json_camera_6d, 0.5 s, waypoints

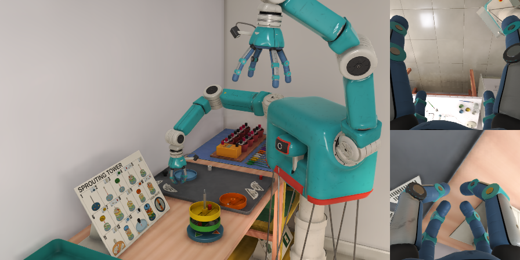R -75 237 1892, 7 95 32, -63 29 -72, 22, tips 0 -18 123, 18 0 123, 0 18 123, -17 0 123. L 171 -132 1028, -8 96 28, -28 -29 91, 126, tips 0 73 123, 73 0 123, 0 -73 123, -73 0 123. Base. Camera 916, -2 -95 -31
{"right": {"position": [-0.075, 0.237, 1.892], "rotation": [0.775, 0.149, -0.614, -0.628, 0.288, -0.723], "gripper": 0.022, "thumb": [0.000, -0.018, 0.123], "index": [0.018, 0.000, 0.123], "middle": [0.000, 0.018, 0.123], "ring": [-0.017, 0.000, 0.123]}, "left": {"position": [0.171, -0.132, 1.028], "rotation": [-0.957, 0.010, -0.288, -0.278, -0.294, 0.914], "gripper": 0.126, "thumb": [0.000, 0.073, 0.123], "index": [0.073, 0.000, 0.123], "middle": [0.000, -0.073, 0.123], "ring": [-0.073, 0.000, 0.123]}, "base": [0.000, 0.000, 0.000]}

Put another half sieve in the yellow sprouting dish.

{"right": {"position": [-0.114, 0.237, 1.952], "rotation": [0.296, 0.316, -0.901, -0.949, 0.207, -0.239], "gripper": 0.022, "thumb": [0.000, -0.018, 0.123], "index": [0.018, 0.000, 0.123], "middle": [0.000, 0.019, 0.123], "ring": [-0.017, 0.000, 0.123]}, "left": {"position": [0.171, -0.132, 1.028], "rotation": [-0.958, 0.011, -0.288, -0.278, -0.294, 0.914], "gripper": 0.126, "thumb": [0.000, 0.073, 0.123], "index": [0.073, 0.000, 0.123], "middle": [0.000, -0.073, 0.123], "ring": [-0.073, 0.000, 0.123]}, "base": [0.000, 0.000, 0.000]}
